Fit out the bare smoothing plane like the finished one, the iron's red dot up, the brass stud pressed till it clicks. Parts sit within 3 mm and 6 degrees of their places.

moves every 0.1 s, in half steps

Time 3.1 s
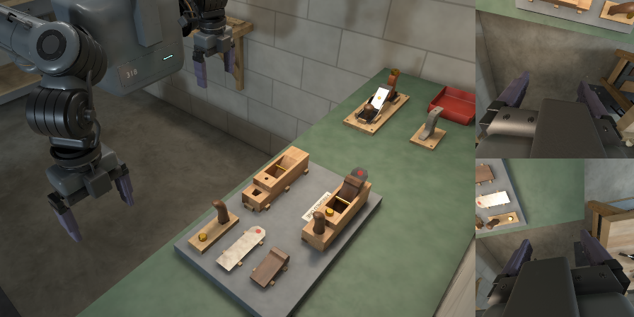C541 R440625354500600500435500424094e382546401 L483622474500600500435500424094e503528547

hold
B505499495
B518498483
B533496468
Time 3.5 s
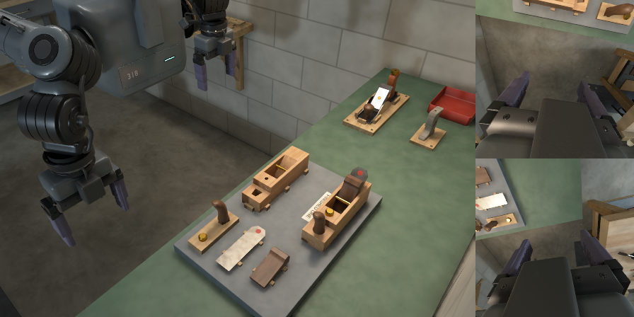C541 R439626352500600500433500426094e381546400 L484622470500600500433500425094e506528543

B544494457
B547493455
B541494461
B528496473
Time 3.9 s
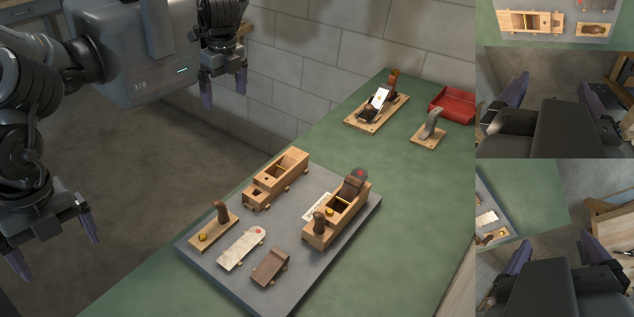C541 R429625333500600500423500436094e378546390 L490622444500600500424500435094e521528516

B512498488
hold
hold
hold
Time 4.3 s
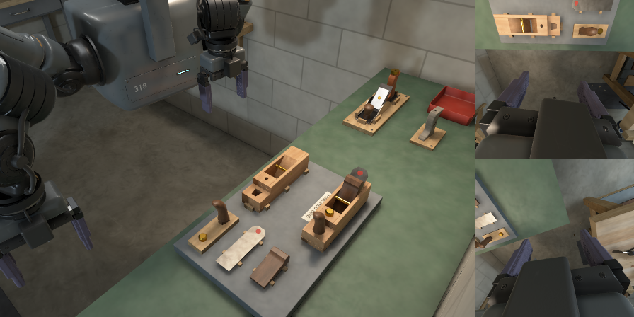C541 R428625332500600500423500437094e378546389 L490622443500600500423500436094e523528512

hold
hold
L501500498500482500500
L502500497500464500500
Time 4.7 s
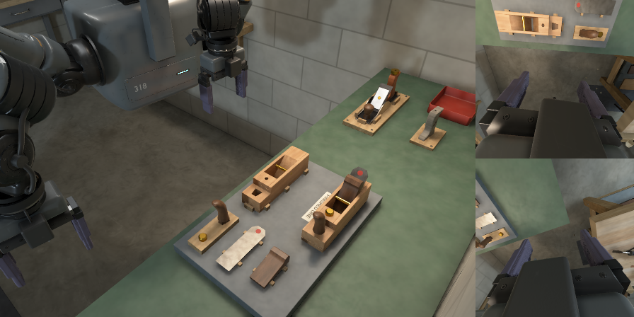C541 R428625332500600500423500437094e378546389 L490622443500600500429500429094e523528512

L504502495500444500500
L508502493500426500500
L510504490500412500500
L513506487500404500500e515512484
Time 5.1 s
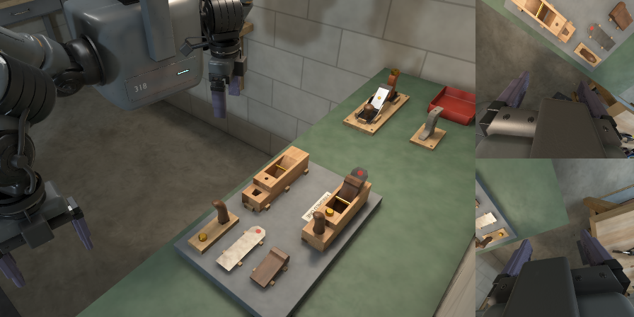C541 R428625332500600500423500437094e378546389 L492623441500600500481500402094e526531509

L517508485500402500500e515514484
L519510482500400500500e518518481
L522512479500400500500e520520478
L523514477500400500500e520520475
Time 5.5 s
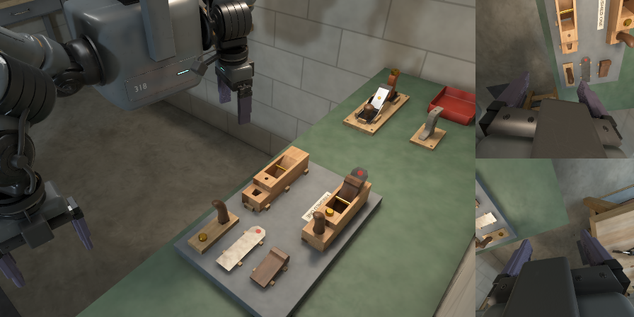C541 R428625332500600500423500437094e378546389 L497625437500600500554500416094e530535505

L524518476500400500500e520522475
L525522474500400500496e519526472
L528526471500400500500e519528469
L529528469500400500491e519530469
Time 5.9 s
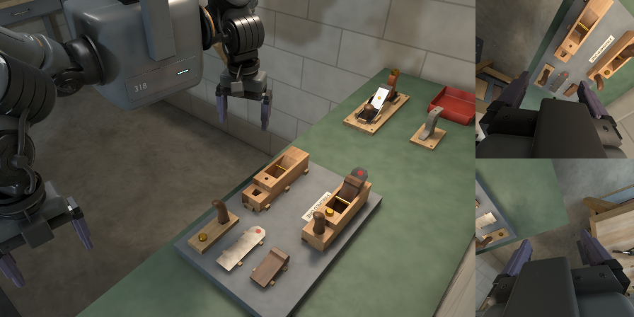C541 R428625332500600500423500437094e378546389 L503630430499600500597501478094e535540498

L529534469498400499500
L528538468500400497485
L528542468500400500500
L526546467500400500494
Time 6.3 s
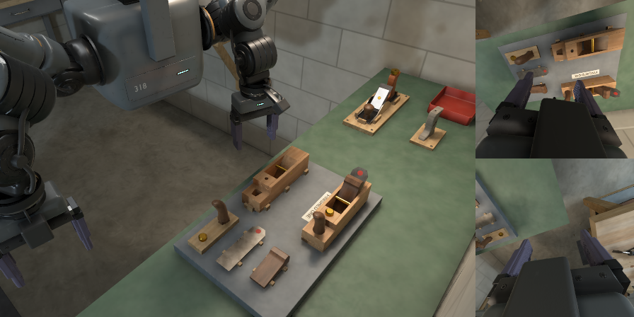C541 R428625332500600500423500437094e378546389 L509639423499600500585501552074e539549491

L525550469502400501500e514544466
L520552468502402504495e513546467
L516556470504402508500e522556472
L514558470503400512495e530564478
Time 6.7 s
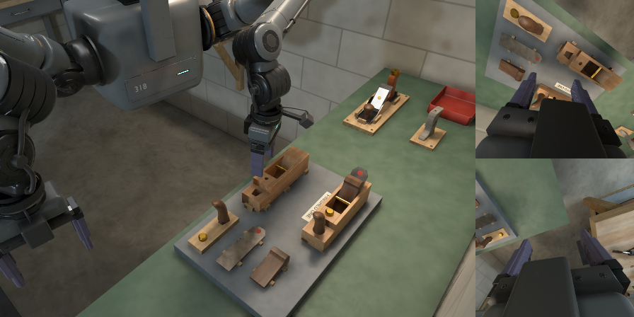C541 R428625332500600500423500437094e378546389 L513651416494600501526500597063e543560483

L508558471502400517500e536568490
L505558471498402519500e542572502
L502558471495408519500e543572511
L501556470492418519497
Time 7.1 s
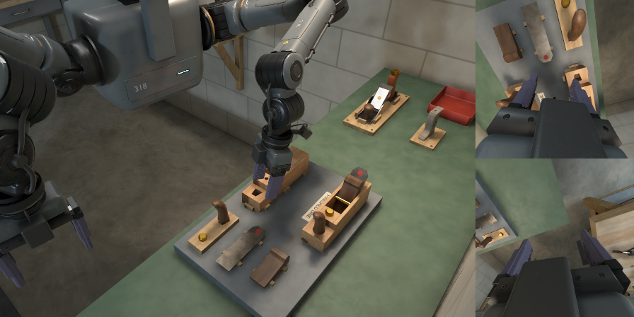C541 R428625332500600500423500437094e378546389 L514664410482598491455500589060e552576483

L498554473489432517500
L497550478489446514500
L495546481490462510500
L494542482491476508500
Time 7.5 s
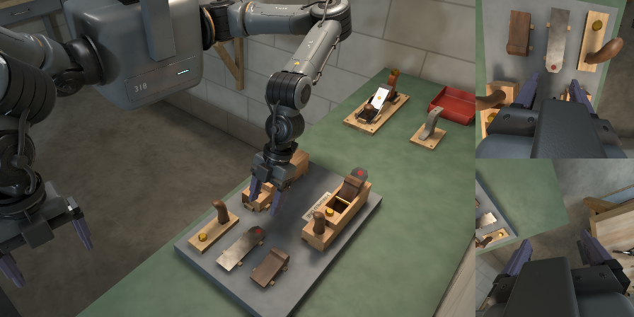C541 R428625332500600500423500437094e378546389 L513675405479595477426500567060e558589486

L493536487
L495530491
L495520493497500500500
L498512496
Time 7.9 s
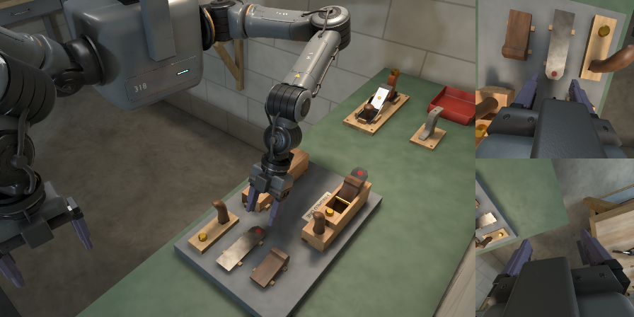C541 R428625332500600500423500437094e378546389 L512681403478594474424500565060e558594485

L500506500500500500500
hold
hold
L498512496e497500495
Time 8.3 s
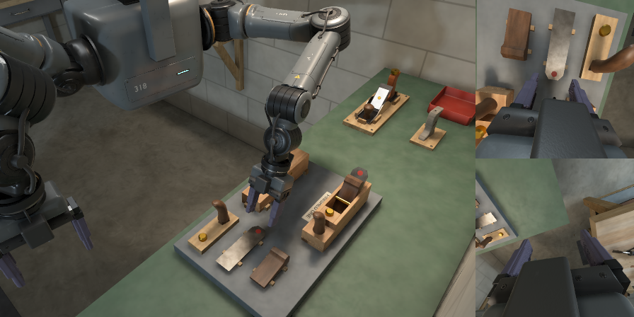C541 R428625332500600500423500437094e378546389 L512682403478594474424500565060e558595485

L493528492e493510487
L489544489e487520477
L487552484e484532475
L491542488e488530483
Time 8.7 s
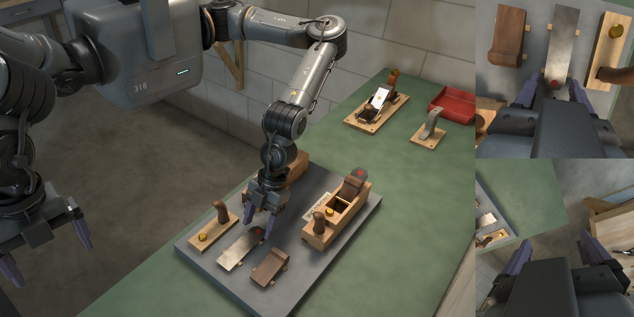C541 R428625332500600500423500437094e378546389 L509692400478594474424500565060e556599481

L494526495e496516492
L498508496500500500500
hold
hold
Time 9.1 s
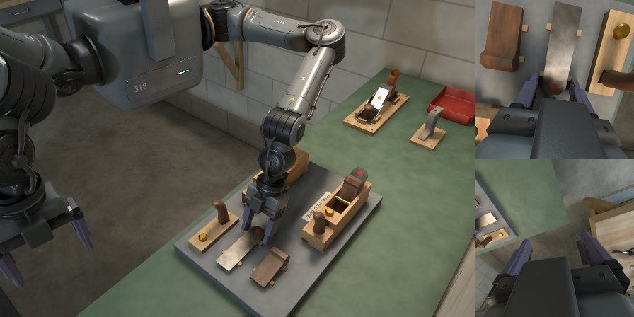C541 R428625332500600500423500437094e378546389 L509694399478594475424500565060e555601479

L502500501500500500460
L503498500500500500460
L500500500500500500460
L500500500500500500460
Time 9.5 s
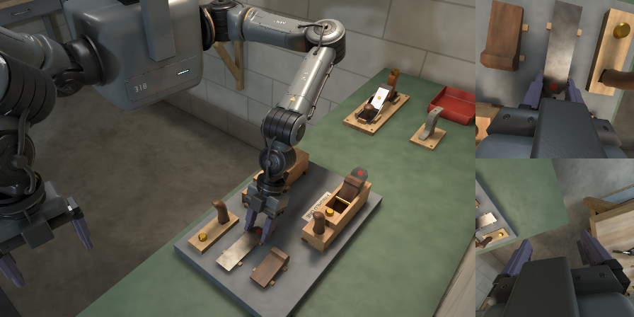C541 R428625332500600500423500437094e378546389 L509694399478594474424500565044e555601479

L500500500500500500460
L500500500500500500490
L500500500500500500490
L500500500500500500490
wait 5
L500488500
L500474503
L509454512504500498500
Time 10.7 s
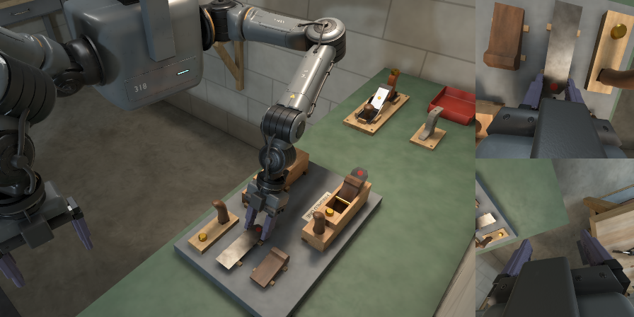C541 R428625332500600500423500437094e378546389 L509692400478594475424500565044e555599480

L516438528508500496500
L527428544511498493500
L535428558515498491500e508438529
L538430568519500489500
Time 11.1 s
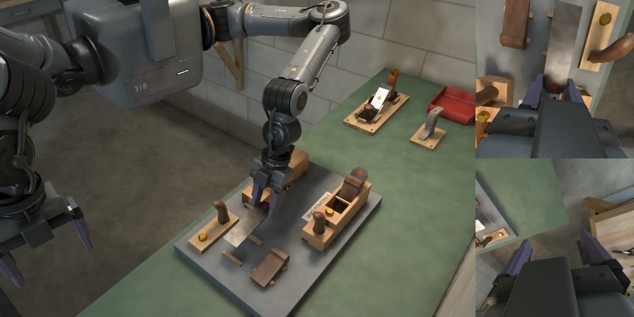C541 R428625332500600500423500437094e378546389 L515677409484597483424499564044e557588485

L539436574521498489500
L541446581523498487500e500440533
L543454587524498486500e492428532
L544460593526498487500e484418533
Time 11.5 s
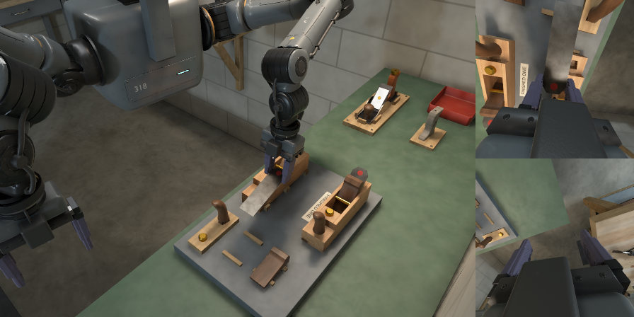C541 R428625332500600500423500437094e378546389 L524664426494600499423496563044e557575492

L545464594526498487500e476416534
L545464594526498487500e477430533
L543462595524498486500e475438531
L544462593524498486500e474442530
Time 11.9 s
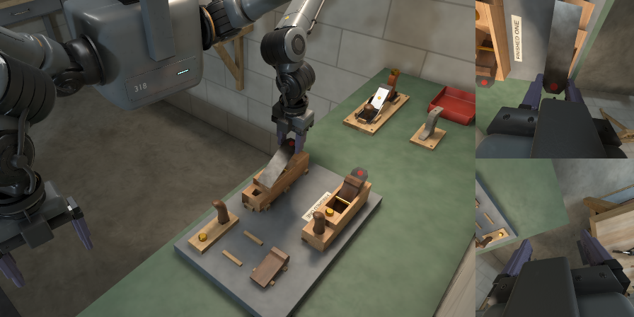C541 R428625332500600500423500437094e378546389 L534656447504598517421493561044e552559500

L545464594527498485500e468442528
L548476594526498487500e475456526
L548490591523498487500e480466522
L542506576519498489500e483476512
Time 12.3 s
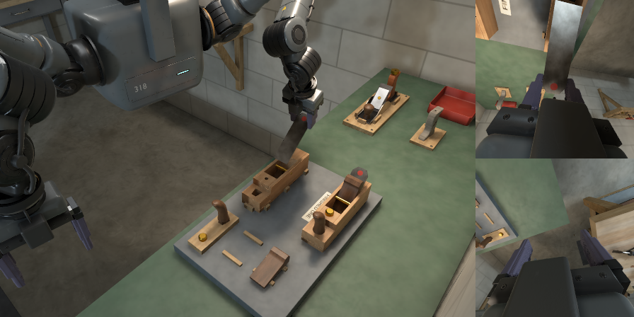C541 R428625332500600500423500437094e378546389 L544651467514593535419490558044e547549506

L532518556512498491500e493492502
L516524528507500495500
L502524507
L498514499
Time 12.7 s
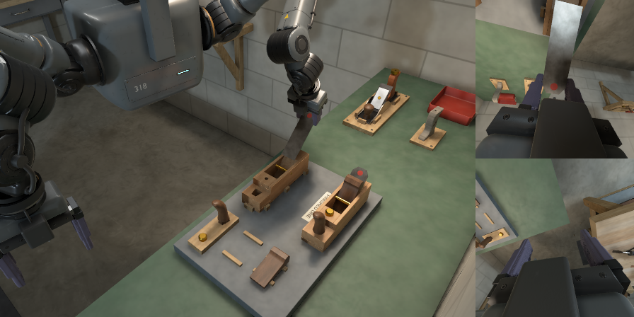C541 R428625332500600500423500437094e378546389 L548656475518590541418490557044e547549505

hold
hold
L501504496
L501508493
